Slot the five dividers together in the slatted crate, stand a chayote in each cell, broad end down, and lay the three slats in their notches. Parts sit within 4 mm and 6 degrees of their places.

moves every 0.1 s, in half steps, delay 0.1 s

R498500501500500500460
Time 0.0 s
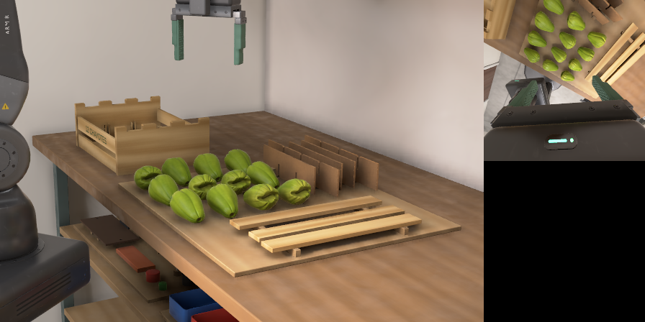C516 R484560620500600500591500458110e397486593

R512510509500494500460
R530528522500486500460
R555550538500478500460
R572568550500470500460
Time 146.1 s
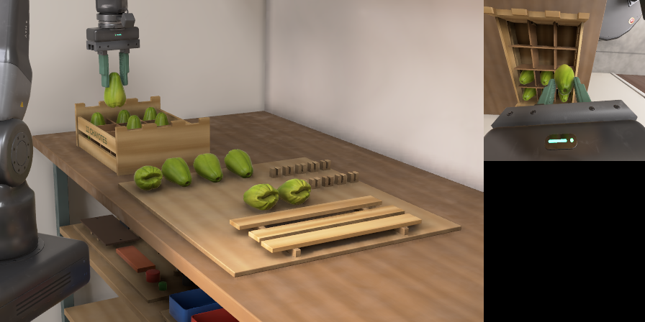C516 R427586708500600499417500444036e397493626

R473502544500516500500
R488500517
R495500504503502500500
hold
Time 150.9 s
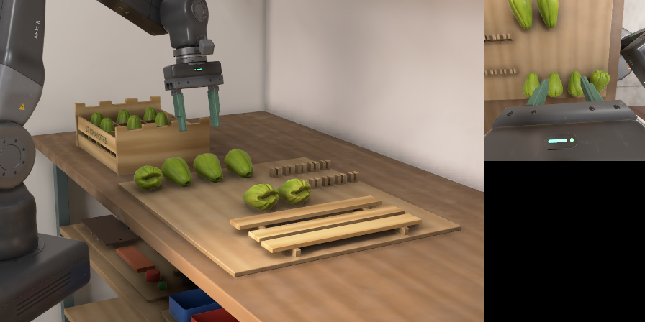C516 R481598645512597477413500451064e411491613

R582506403491498495500
R575518411489498493500
R565530421489498493500
R541538448492498493500
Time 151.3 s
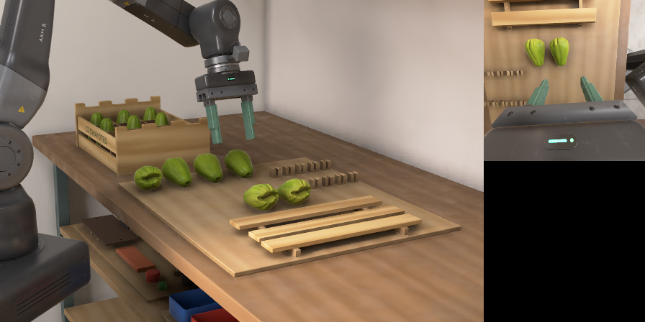C516 R498600625516594471414499449064e419493611

R519536475
R505522494498500497500
hold
hold
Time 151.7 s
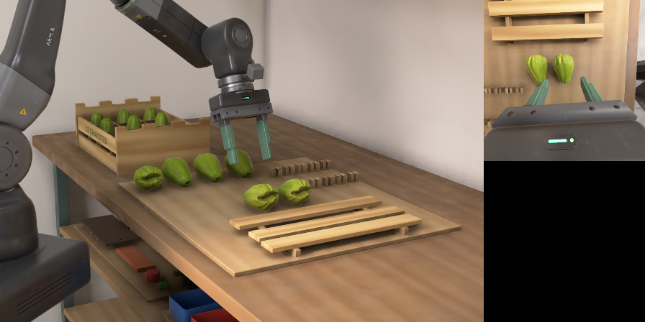C516 R504607618519593468414500449064e426495612

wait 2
R497500500
R496500501
hold
R498498501
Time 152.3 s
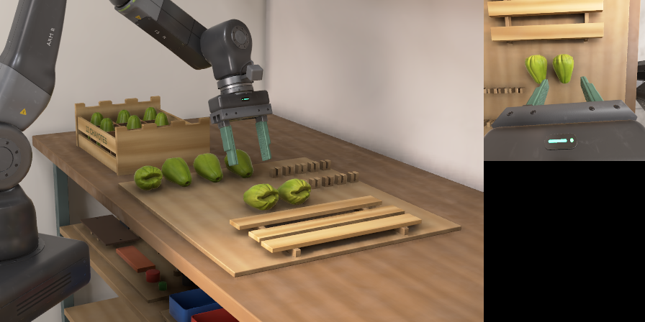C516 R504607618519593468414500449064e426495612

hold
hold
R502520493492498496500
R506540485485498491500
R509550483481498489500
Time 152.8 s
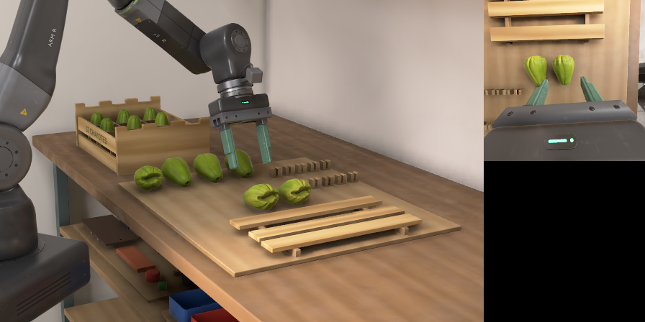C516 R505610617521591464414500448064e427496613

R509550483481498489500
R509550483481498489500
R508546484483498488500
R506532488487498490500
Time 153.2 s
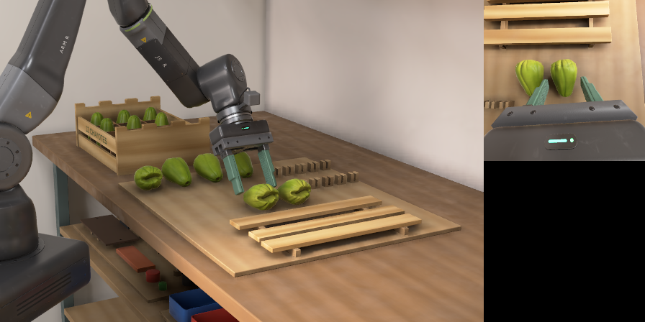C516 R507621613528583452415499448064e435501619

R502520493494498495496
R499508496498500497500
hold
R497498500500500500496
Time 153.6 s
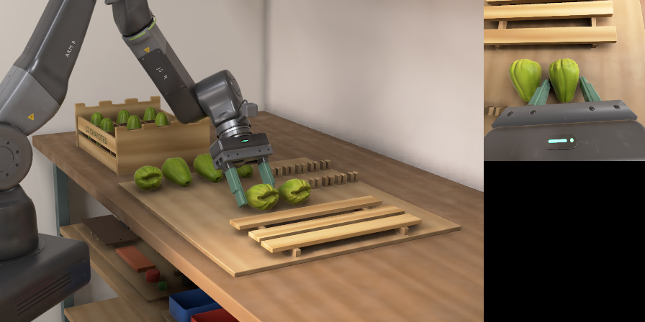C516 R508625612532580449415500447060e440504622

hold
R499498498500500500496
hold
R497498500500500500496
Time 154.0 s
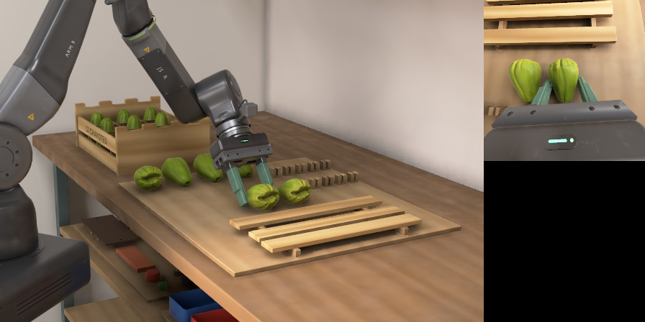C516 R508625612532580449415500447052e440504622

hold
R497498500500500500496
hold
R499498498500500500496
R499498498502500499505
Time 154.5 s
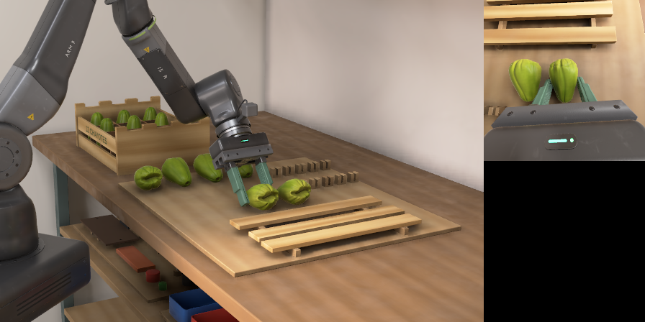C516 R508625612531580449415499447050e440504622

R497496500507500502500
R496492501513500507500
R497484502525500516500
R496478501536502523500
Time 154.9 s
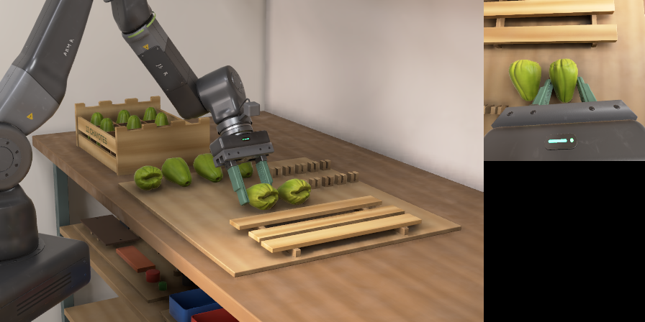C516 R508624612528585455415500447049e439503621

R497478502545502528500
R495482504552502531500
R496484505556504533500
R496484505556504533500
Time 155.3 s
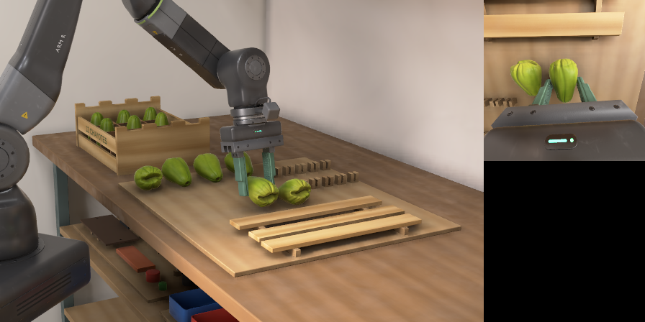C516 R507620613508599487414500448049e436499611

R496484505556504533500
R495486504556504533500
R495486504557506534500
R497484502559506533500
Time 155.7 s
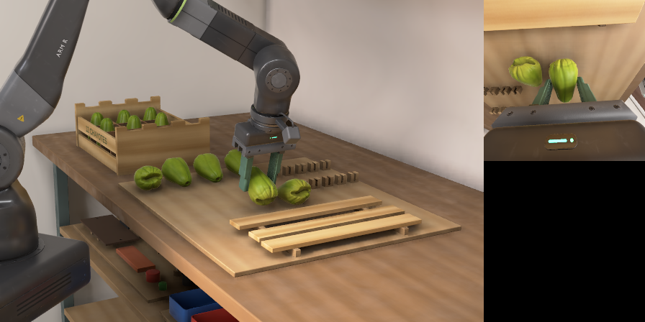C516 R507617614485595528413500451049e443501601

R497486500557504531500
R497492500556502530500
R497500500552500528500
R498506497547500524500
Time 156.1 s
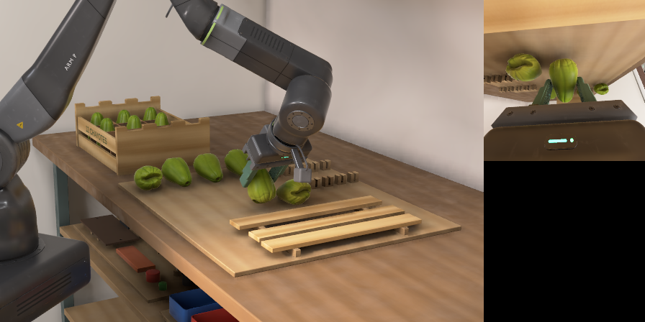C516 R507615614468570564411501454049e456509591

R496508498532500518500
R496506498519500511516
R496502501509500505500
hold
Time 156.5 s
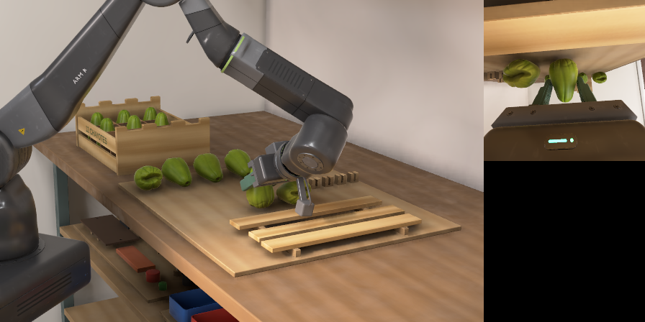C516 R507617614461551577411501454049e466518585

hold
hold
R499498498492500496500
R499496498484500492500
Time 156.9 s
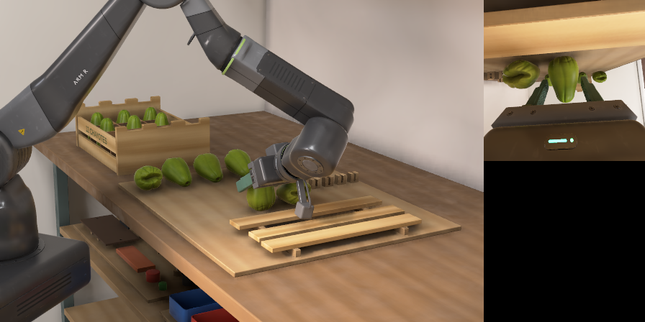C516 R507617614460551577411500454065e467519584

R499492498471498485500
R500494497456494476500
R498494494446480466500
R498494491441462460496
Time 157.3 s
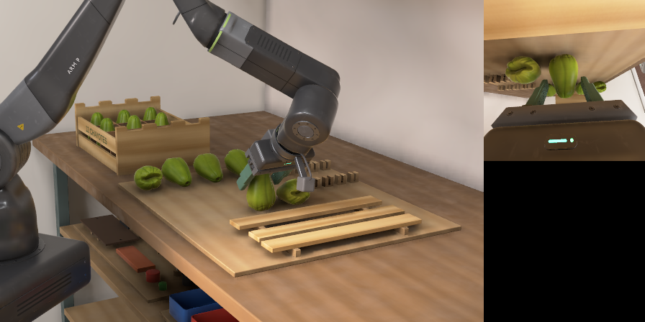C516 R507616613467573559413501451065e459511589

R501494489442442451500
R506496488448424446500
R507496489462412448500
R505496494476406456496
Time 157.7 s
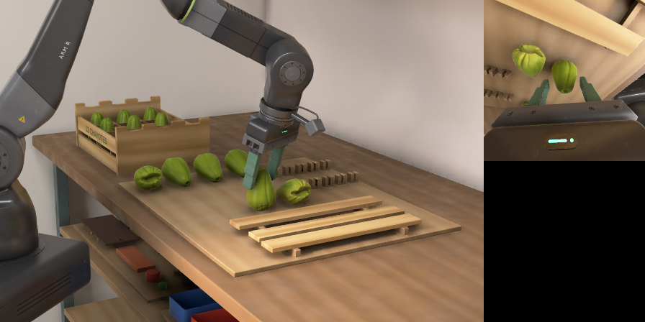C516 R508615611483598513446502416061e445502601

R504498495488406469500
R500498497495408481496
R499500498498414491500
R497502500500426497495
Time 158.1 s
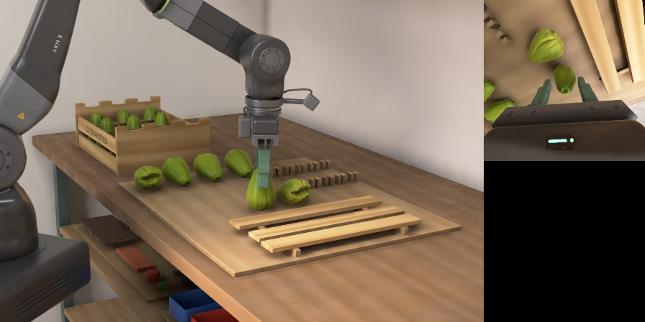C516 R509614610500600500512500401053e437498604

R498504501500448500500
R497502500500468500500
R497500500500484500500
hold
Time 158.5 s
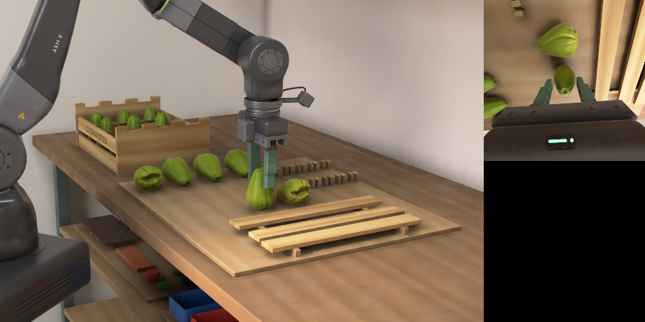C516 R509615610500600500546500411048e437498605

hold
hold
R498498501500500500496
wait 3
R499498498500500500496
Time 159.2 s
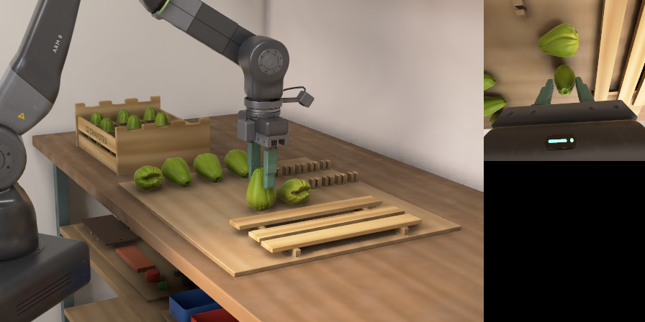C516 R509615610500600500546500411044e437498605

hold
R497500500500500500496
hold
R497500500499500498496
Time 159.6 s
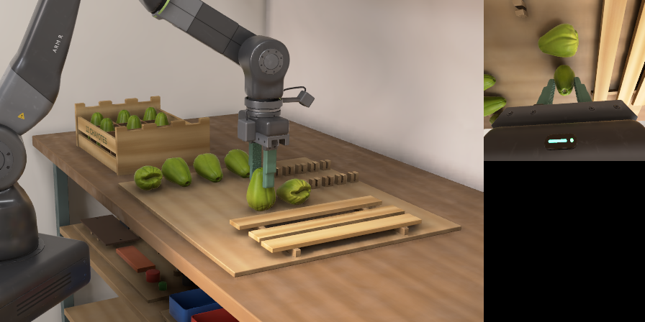C516 R509615610500600500546500411038e437498605

hold
R497482500500500500496
R497454500500500500505
R497418502500508500500
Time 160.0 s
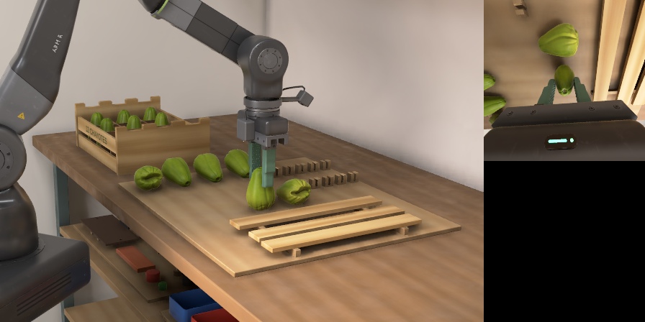C516 R509614610500600500546500411036e436498604

R495388509500524500500
R483386533500538500500
R467408569500550500500
R455444598500554500500
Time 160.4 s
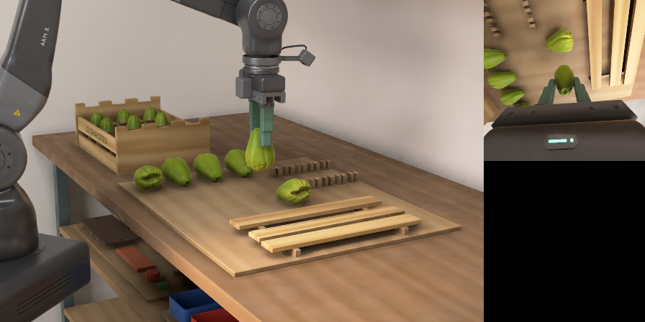C516 R508593613500600500532500405036e425493602

R447476615500550500500
R444494620503546500500
R443500623503544500500
R443502623501544502500
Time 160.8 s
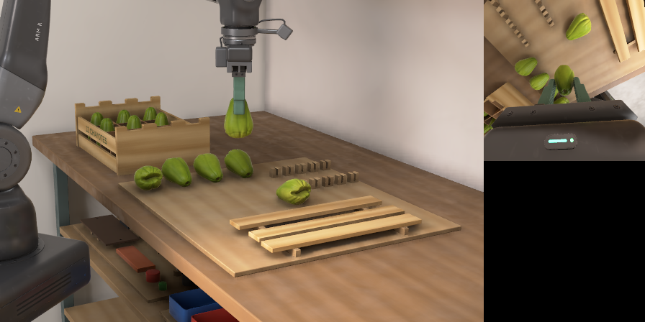C516 R497586636500600499494499400036e417491607

R443502623500546500500
R443502623502546499500
R443502623503544500500
R442502621501544502500
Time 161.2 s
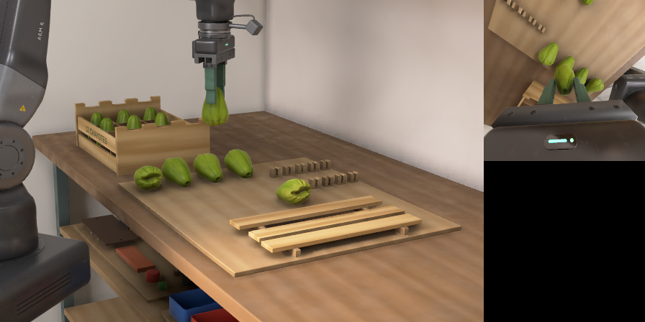C516 R485586663501600499461499408036e414492615

R443502623501544502500
R443502623502544499500
R445502621502546499500
R445502619503544500500
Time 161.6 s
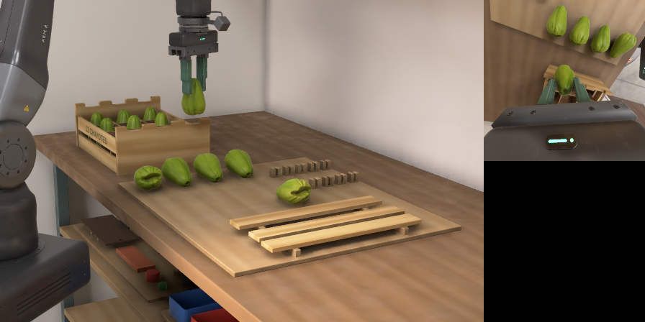C516 R473586689500600499433499426036e413495626

R449502610503540500500
R459502590500534500500
R471500561500524500500
R485500532501512502500
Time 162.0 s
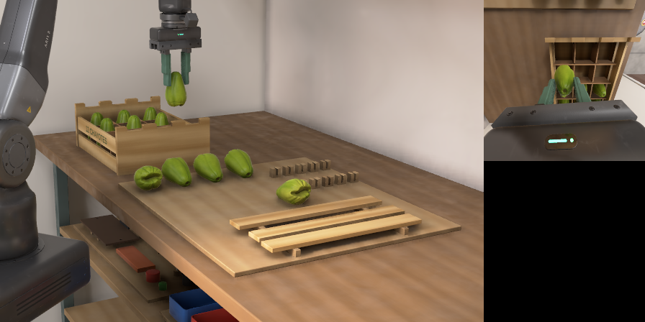C516 R463587712500600499414500449036e412501640

R494498512503504500500
hold
hold
hold
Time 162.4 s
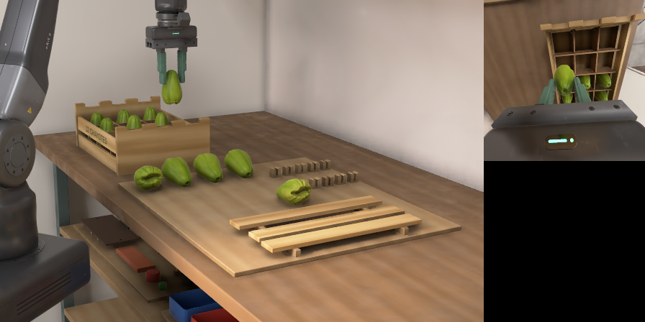C516 R461587717500600500411500454036e412502642

hold
hold
R500498497
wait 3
R499526498
R499552498
R499564498
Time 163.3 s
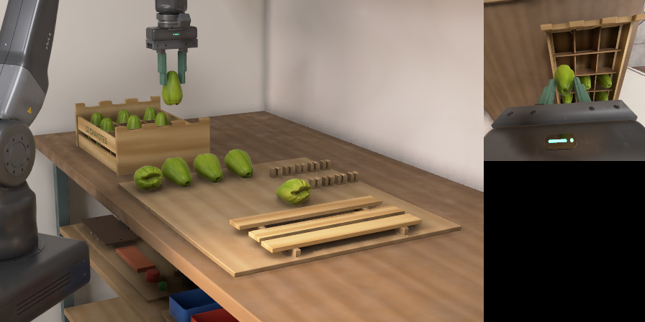C516 R461589716500600500411500454036e412503643

R499562498
R499562498
R499560498
R499554498
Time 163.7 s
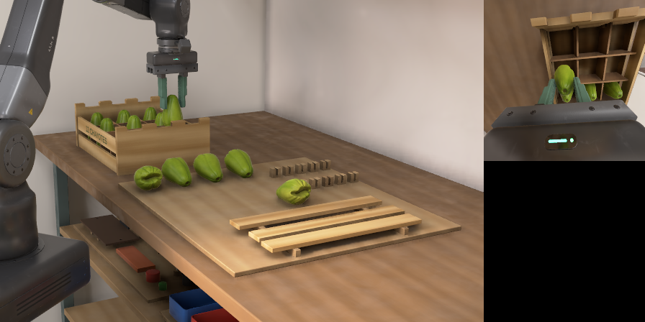C516 R461603717500600500411500454036e414506647

R499546498
R499534498
R499524498500500500510
R500512497500500500508
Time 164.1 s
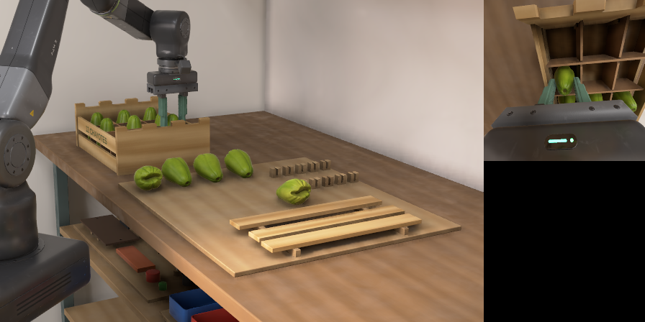C516 R461614717500600500411500454036e415509651

hold
hold
hold
hold
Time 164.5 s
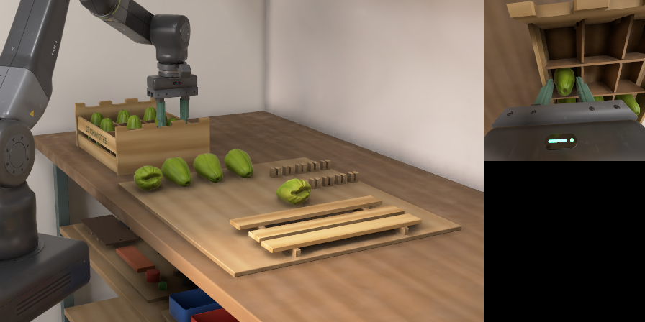C516 R461615717500600500411500453044e416509651

hold
hold
hold
hold
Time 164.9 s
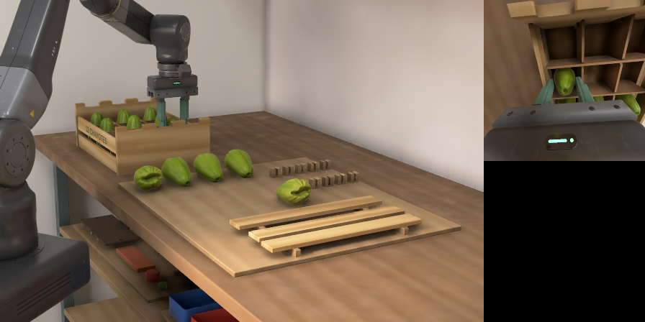C516 R461615717500600500411500453043e416509651

hold
hold
R499468498
R501436494
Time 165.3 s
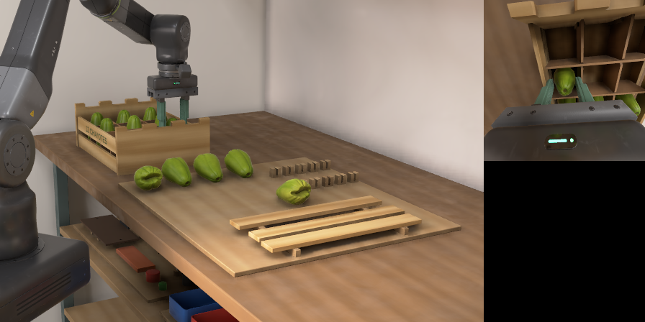C516 R461615717500600500411500453043e416509651

R514410476495500496500
R530408451491498495520
R550440421488498494500
R565478398488498494500
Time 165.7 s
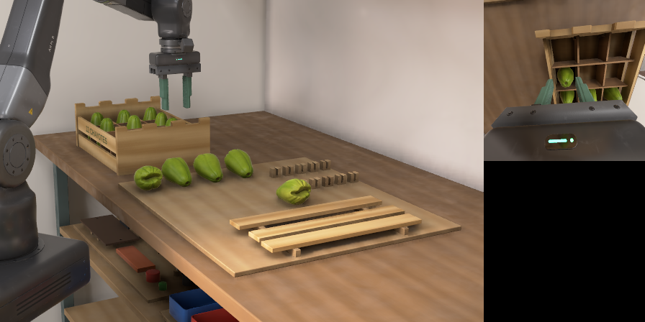C516 R464599712502600496412500453044e414504644

R572500388488498494500
R573504385489498493500
R573504385489498493500
R573504385488498494500
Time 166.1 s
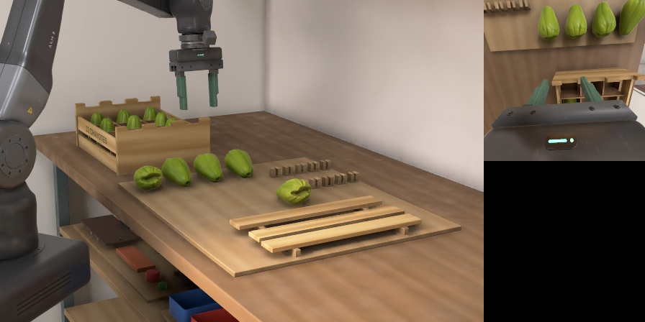C516 R479597689506599489412500452064e418500634

R574504387488498494500
R574504387489498493500
R573504385489498493500
R573504385489498493500
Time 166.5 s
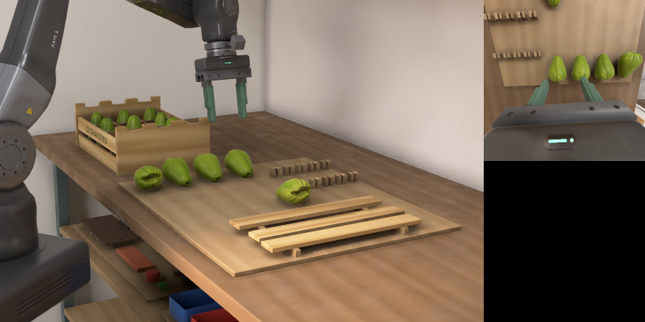C516 R495598665511598481413500450064e423498627

R573504385489498493500
R571506386489498493500
R569518393488500494500
R562530407489500493500
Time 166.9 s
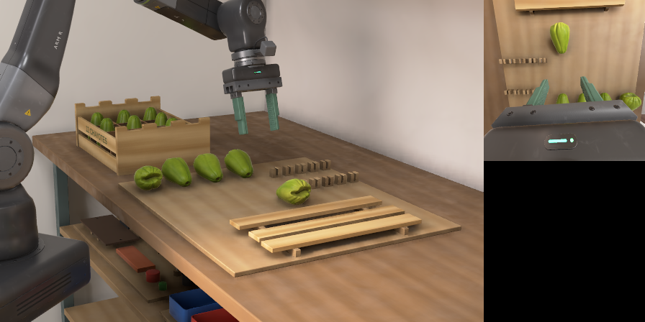C516 R511599640515595474414500449064e430498620

R541538438491498495500
R517536469494498495500
R503524490
R499508498
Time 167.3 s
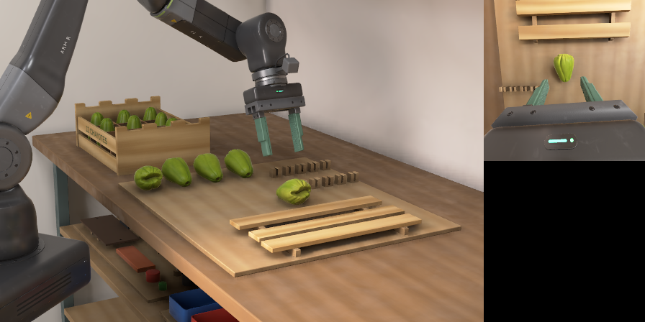C516 R520606626518593468414499449064e437501619

R498500501499500498500
hold
R497498500
hold
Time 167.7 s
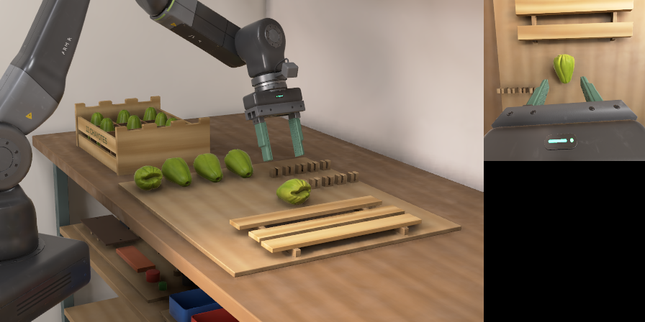C516 R521607626519593468414500449064e438502619

hold
hold
R496498501
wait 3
R500518490494498495500
